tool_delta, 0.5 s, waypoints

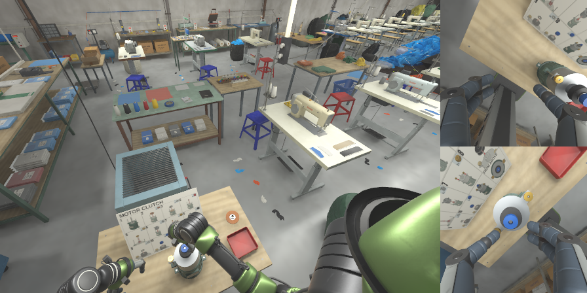R -151 811 282, 0 100 0, 93 0 -36, 45, tips 0 -32 145, 12 30 147, -12 30 147. L -326 812 155, 0 100 0, 61 0 79, 66, tips 0 42 145, 12 -41 147, -12 -41 147. Base. Head -22 42. Camera 1851, 0 67 74, 100 0 0

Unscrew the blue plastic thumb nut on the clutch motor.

R505499502500499500501t500500500i500501500m500501500 L502505501500500500500t500500500i500500500m500500500 B501499500
